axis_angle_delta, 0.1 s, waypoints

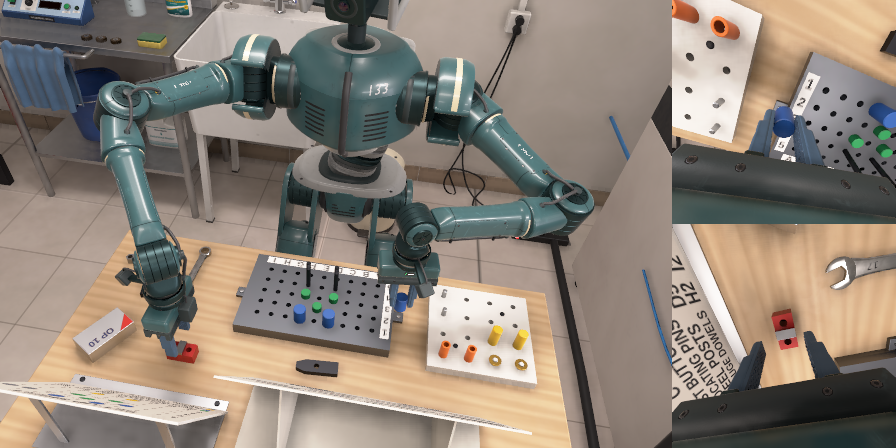R 552 -239 45, 0 0 -100, -100 0 0, 49. L 393 169 64, -1 1 -100, 13 -99 -1, 24. Base. Camera 1059 107 874, -72 -9 -68, -16 99 5

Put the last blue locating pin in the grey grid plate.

right position: -0.1 0.0 -0.1; rotation: -0.13 0.01 0.99 0.8
left position: 1.1 -9.0 -0.6; rotation: -0.03 -0.03 -1.00 5.4; gripper: 0.0
base: 0.0 0.0 0.0
